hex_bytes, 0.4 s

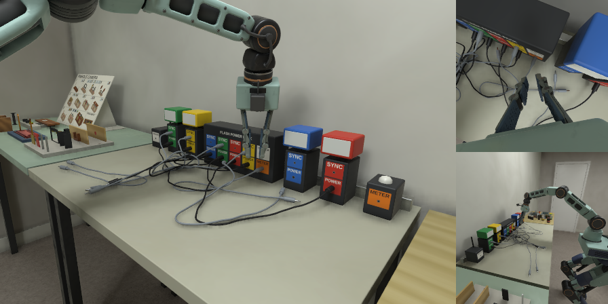R 73 200 737, 3 96 28, 100 -1 -8, 22. Base. Camera 312, 0 27 96, 100 -2 0

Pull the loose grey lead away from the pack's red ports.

9B052A7F78A86F3546D7C800800800
